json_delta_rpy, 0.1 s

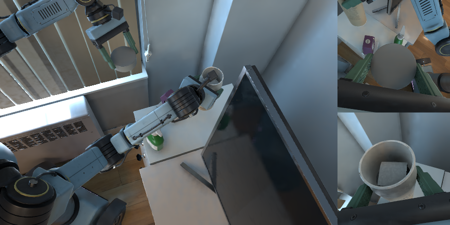R 585 -442 253, 79 -16 -59, -20 -98 0, 77. L 496 -171 342, -23 -59 -78, -93 36 0, 78. Camera 83 -503 1029, 40 16 -90, 44 -90 4

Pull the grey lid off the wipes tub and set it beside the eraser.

{"right": {"position": {"x": -0.5, "y": -8.9, "z": -9.1}, "rotation": {"roll": -0.3, "pitch": -0.3, "yaw": -3.5}, "grip": 0.61}, "left": {"position": {"x": -1.5, "y": -6.9, "z": -19.8}, "rotation": {"roll": 0.1, "pitch": 0.0, "yaw": 3.9}, "grip": 0.62}}
